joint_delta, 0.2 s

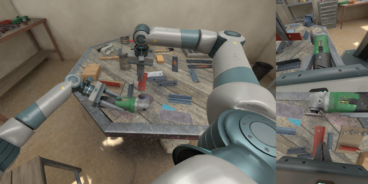R joints 92 67 -88 112 -94 92 -87, 558 -420 158, 9 -6 -99, 74 67 3, 3. L joints 67 -1 -75 67 -60 75 -77, 496 -248 105, -60 -62 -51, -72 69 0, 60. Torso joints 612. Base. Head -39 44. Camera 122 -55 602, 56 -45 -70, -62 -78 0

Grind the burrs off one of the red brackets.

R483501486533479481422497 L498502504501506501496490 T501
